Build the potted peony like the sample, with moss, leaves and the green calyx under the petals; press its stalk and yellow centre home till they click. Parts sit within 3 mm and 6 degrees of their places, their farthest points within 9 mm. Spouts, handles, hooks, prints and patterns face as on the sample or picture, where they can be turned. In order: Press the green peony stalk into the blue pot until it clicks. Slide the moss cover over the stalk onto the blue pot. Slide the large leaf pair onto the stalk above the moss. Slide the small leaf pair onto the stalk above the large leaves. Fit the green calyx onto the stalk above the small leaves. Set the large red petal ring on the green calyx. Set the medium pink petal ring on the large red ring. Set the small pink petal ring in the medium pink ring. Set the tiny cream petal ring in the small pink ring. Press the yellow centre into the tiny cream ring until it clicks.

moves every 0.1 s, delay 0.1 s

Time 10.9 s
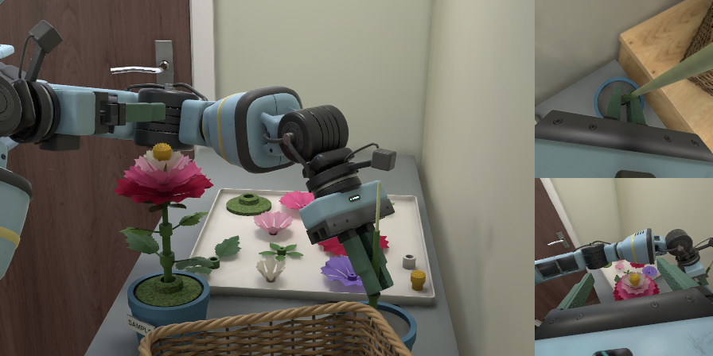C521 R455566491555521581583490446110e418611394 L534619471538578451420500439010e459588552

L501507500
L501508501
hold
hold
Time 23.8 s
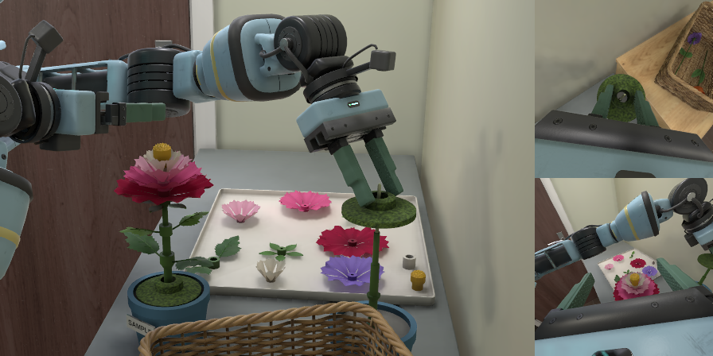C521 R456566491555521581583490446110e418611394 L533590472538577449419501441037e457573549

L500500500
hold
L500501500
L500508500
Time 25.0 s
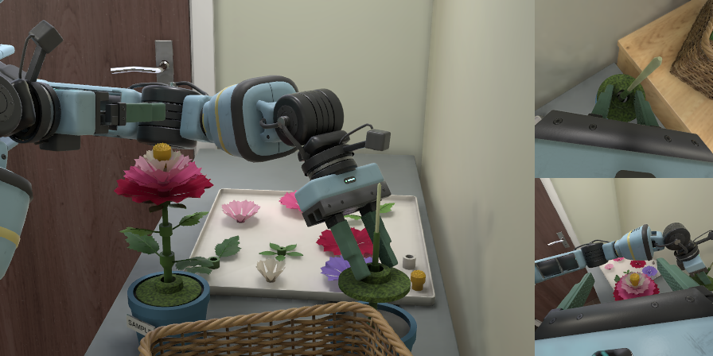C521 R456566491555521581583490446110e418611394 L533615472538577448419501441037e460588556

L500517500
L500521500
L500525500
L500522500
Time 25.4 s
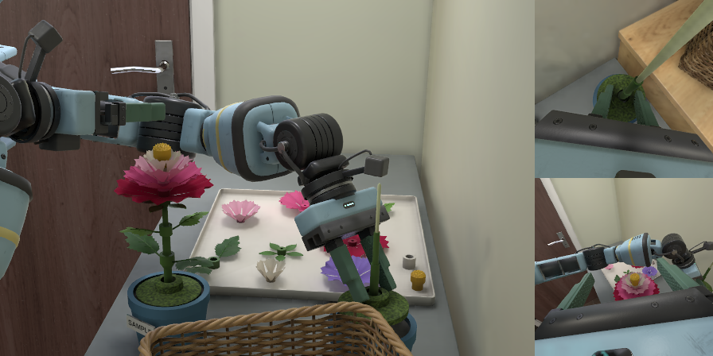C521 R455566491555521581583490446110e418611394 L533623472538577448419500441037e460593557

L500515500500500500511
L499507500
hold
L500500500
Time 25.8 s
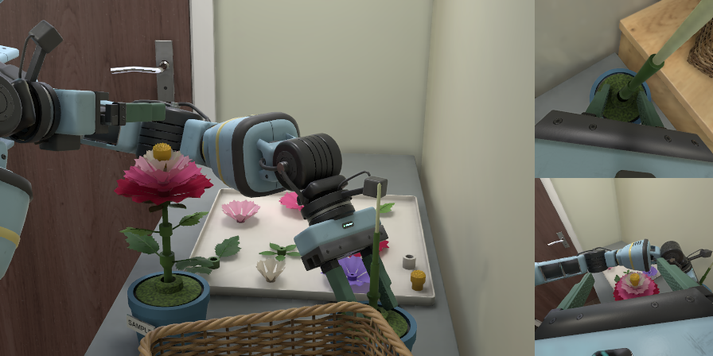C521 R456566491555521581583490446110e418611394 L532629472538577448419500441048e460597557

hold
hold
L497494504
L493488510
L488487522
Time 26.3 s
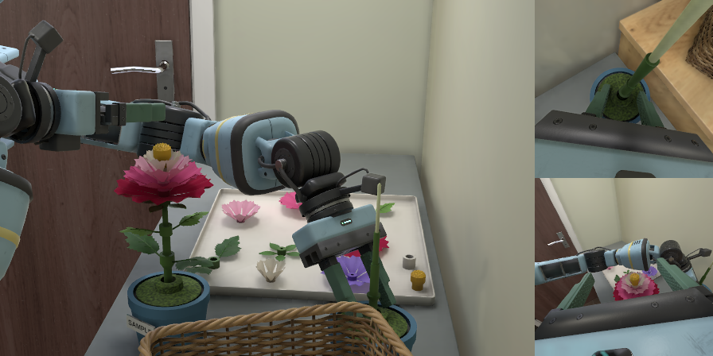C521 R456566491555521581583490446110e418611394 L532627473538577448419500441048e460597558

L481490531500501500484
L476494538500503500500
L473497542500506501500
L472500544501508501500
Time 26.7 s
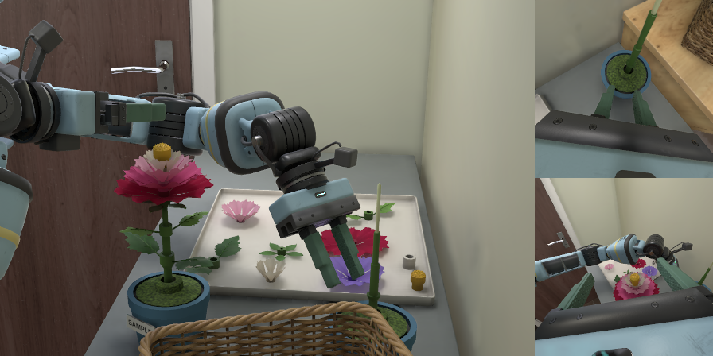C521 R456566491555521581583490446110e418611394 L523623487537576447418501443032e461598576

L471502544501509501500
L471504544501509502500
L472506543502509502500
L471507543502510501500
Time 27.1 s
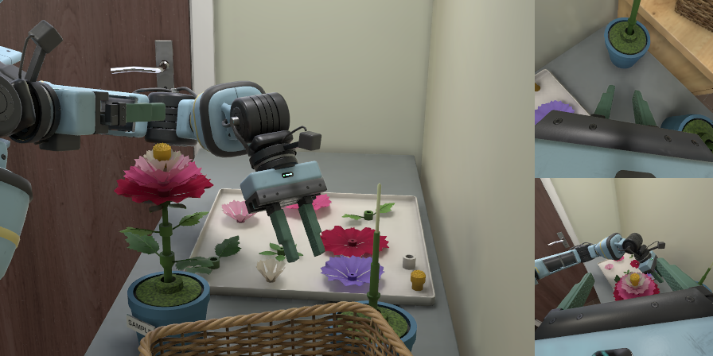C521 R456566491555521581583490446110e418611394 L511625506529578444411500454032e456602598

L470508543501510501500
L470509542501509501500
L470510542501507501500
L469511541501505501500
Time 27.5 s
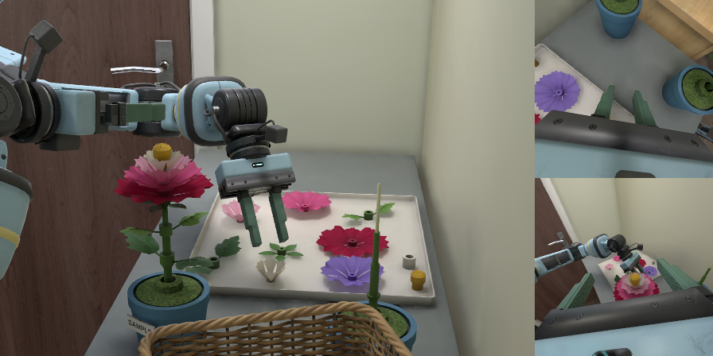C521 R456566491555521581583490446110e418611394 L498628524521579443406500466032e447604617

L469511540
L469511540
L469512539500501500500
L472513535
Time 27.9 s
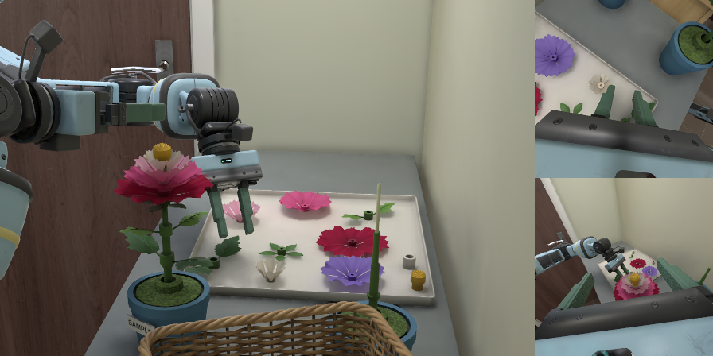C521 R456566491555521581583490446110e418611394 L485633542519579442405500468032e432603634

L476515529
L485516519
L493514510
L498509504
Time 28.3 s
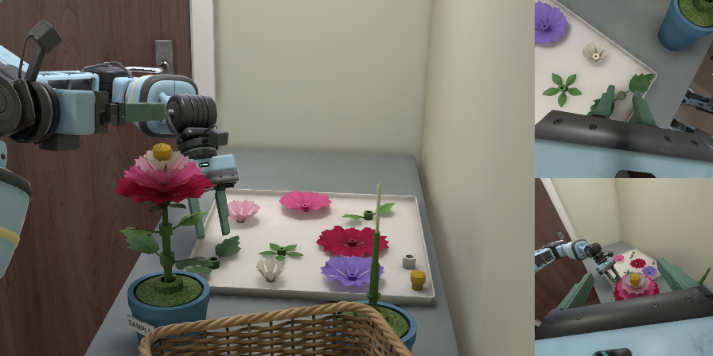C521 R455566491555521581583490446110e418611394 L476639553519579442405500469032e418600645

hold
hold
hold
L501505497500500500497
L501511495
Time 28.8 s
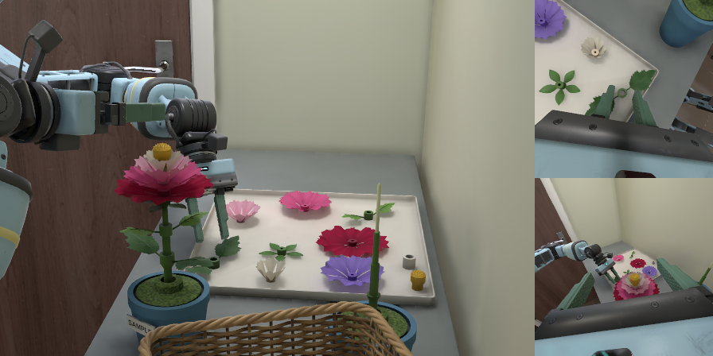C521 R456566491555521581583490446110e418611394 L476641553519579442405500469032e417600645

L502516494
L502518495
L501516497501500500500
L500512499
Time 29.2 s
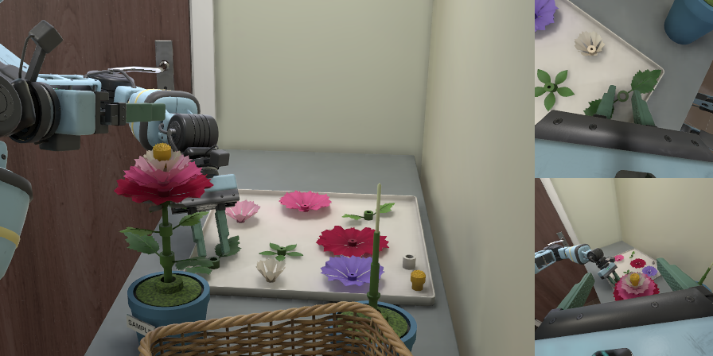C521 R456566491555521581583490446110e418611394 L476648551519579442405500469029e418603644

L500507500
hold
hold
L500500500500500500487
hold
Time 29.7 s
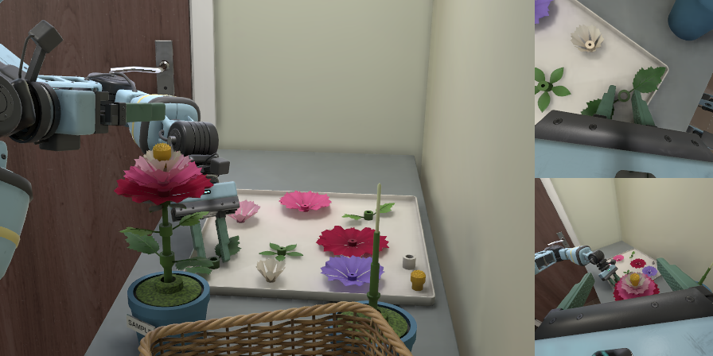C521 R456566491555521581583490446110e418611394 L476650551519580443405500469029e418604643

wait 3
L500500500500500500496
hold
hold
L500492500e501494501
L501482499
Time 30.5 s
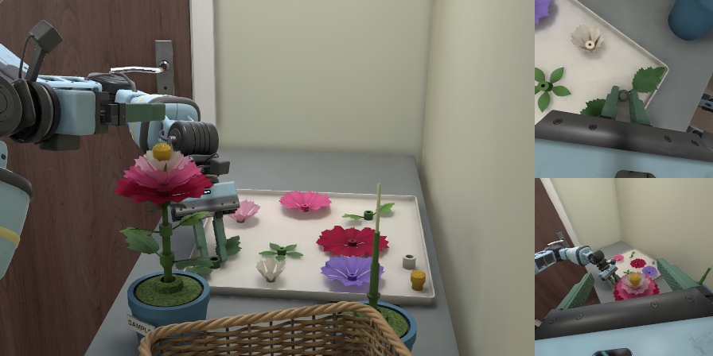C521 R456566491555521581583490446110e418611394 L476650551519580443405500469020e418604643

L505469495500499500500
L510462490500498501500
L517458485500497501500
L524459481500496500500
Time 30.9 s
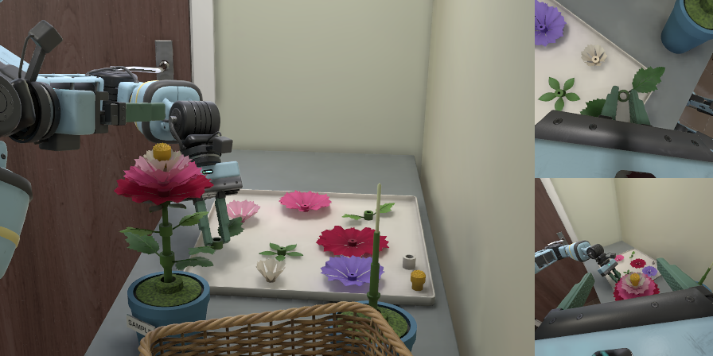C521 R455566491555521581583490446110e418611394 L478639549519580443405500468020e422601642

L529462477500495500500
L532464476500494500500e534491473
L533466475500494499500e533489470
L533466475500493499500
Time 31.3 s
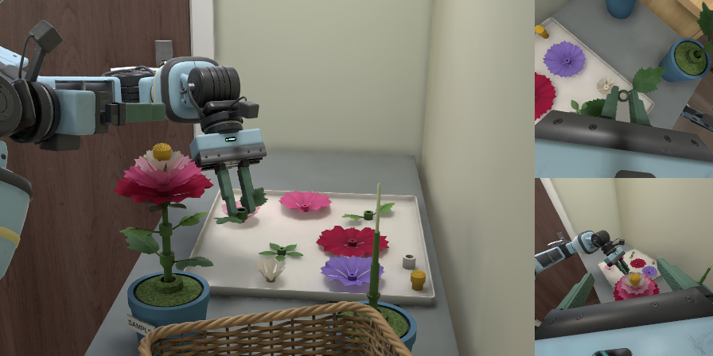C521 R456566491555521581583490446110e418611394 L490622540523580445408499461020e436599632

L533467473500493500500
L532467472500493500500
L530467471500492499500
L528467470500492499500
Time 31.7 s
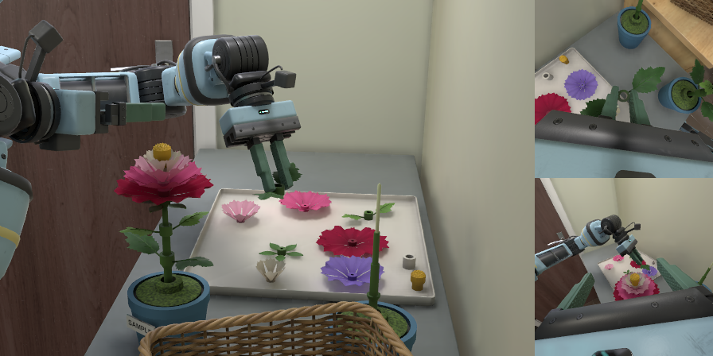C521 R456566491555521581583490446110e418611394 L505607528528580448412500452020e449594616

L526467468500492499500
L524468466500492499500
L522469463500493499500
L521471461500493500500
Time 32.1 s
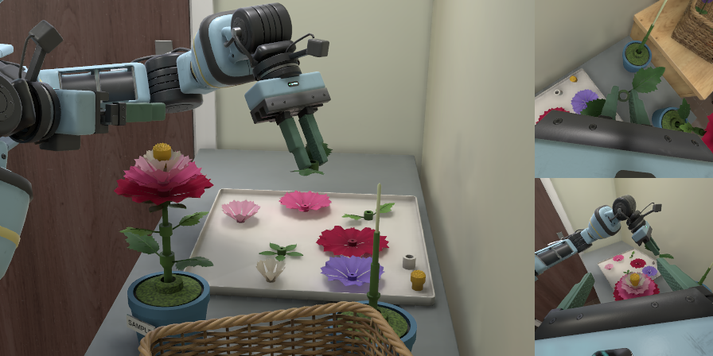C521 R456566491555521581583490446110e418611394 L516593514535580452419500442020e458584598

L519474458499493500500
L517477456499494499500
L517481454500494499500
L516486453500495499500
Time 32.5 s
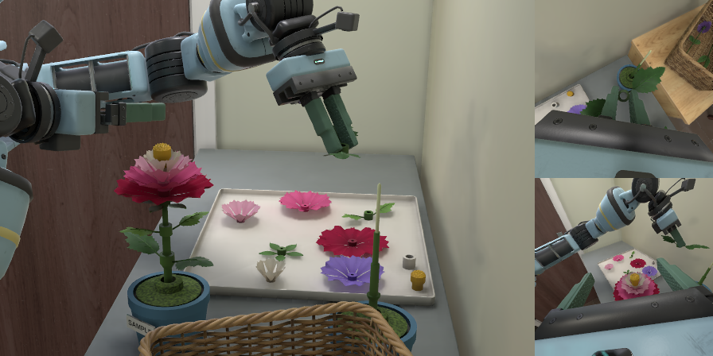C521 R456566491555521581583490446110e418611394 L524581496539580455425500434020e461573576

L514493457500496499500
L513499464500497499500
L511504473500498499500
L509508481
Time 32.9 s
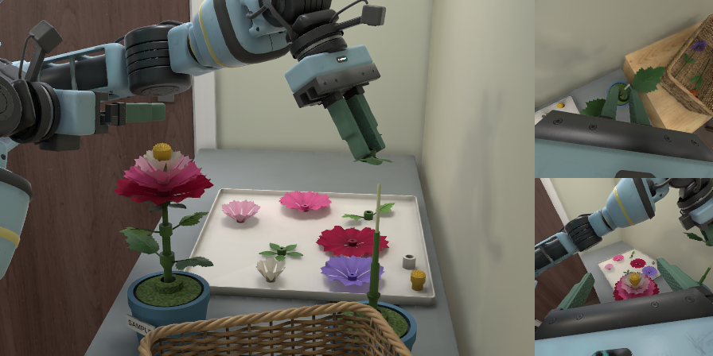C521 R456566491555521581583490446110e418611394 L530577478542580458429500430020e456564550

L506508490
L503505496
hold
L500500500
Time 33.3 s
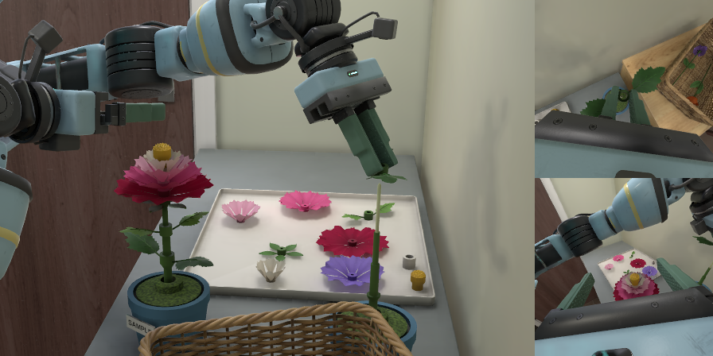C521 R456566491555521581583490446110e418611394 L533580472543580458429501429020e452563540

hold
L500504500
L500512500
L501522500
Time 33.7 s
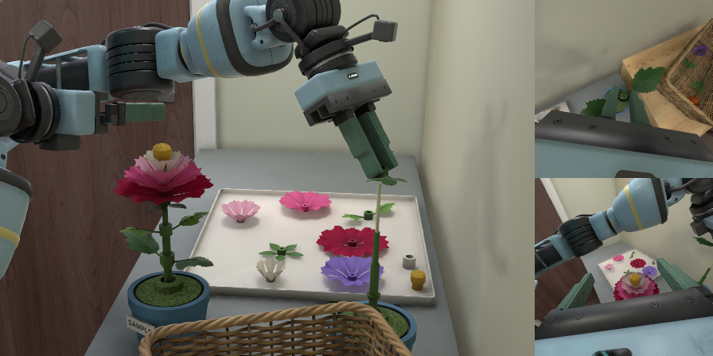C521 R455566491555521581583490446110e418611394 L533581472543580458429501429020e452563540

L501532500
L500538501
L499541500
L499538500
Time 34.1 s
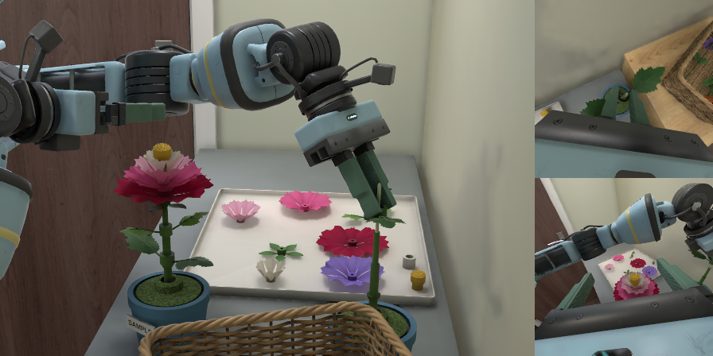C521 R456566491555521581583490446110e418611394 L533595472543580458429501429020e457573548

L500533500
L500525500
L500518500
L500516500
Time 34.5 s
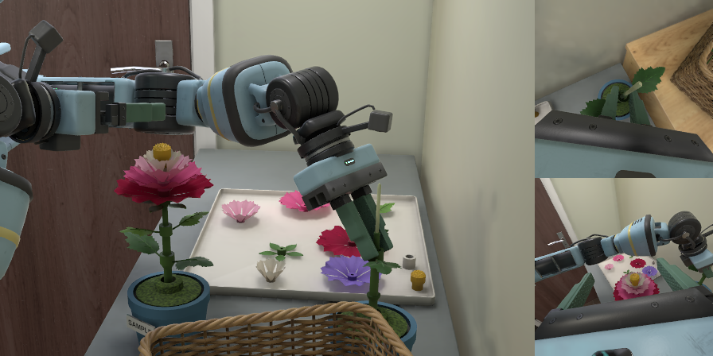C521 R456566491555521581583490446110e418611394 L533608472543580458429501429020e459582552

L500520500
L500522500
L501520500
L500513500500500500510
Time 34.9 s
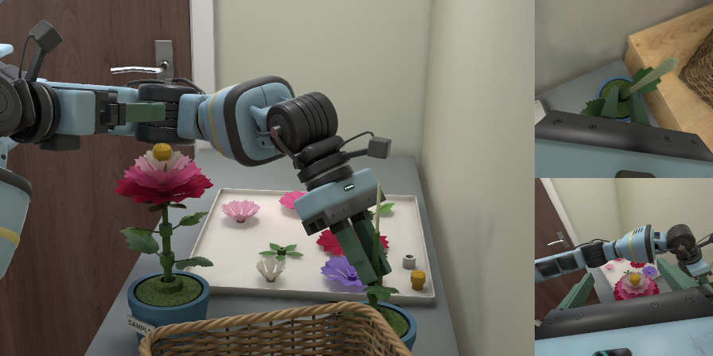C521 R456566491555521581583490446110e418611394 L533617472543580458429501429020e460586553

L499506500500500500507
L500501500
hold
hold
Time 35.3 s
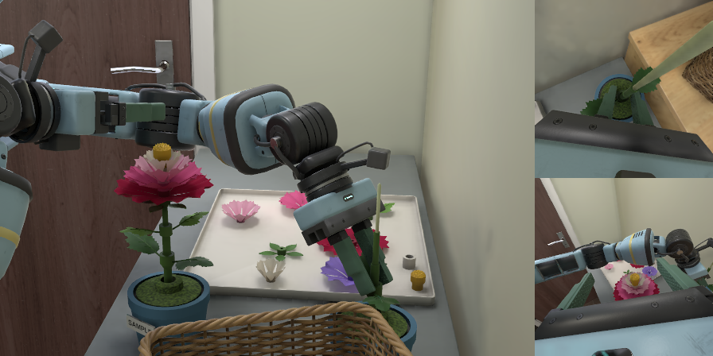C521 R455566491555521581583490446110e418611394 L533619472543580458429501429027e460588554

hold
hold
hold
hold
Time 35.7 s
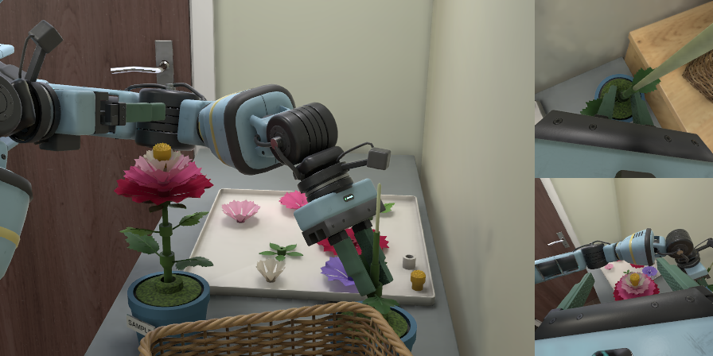C521 R456566491555521581583490446110e418611394 L533619472543580458429501429027e460588554

hold
hold
L498491502
L495483506
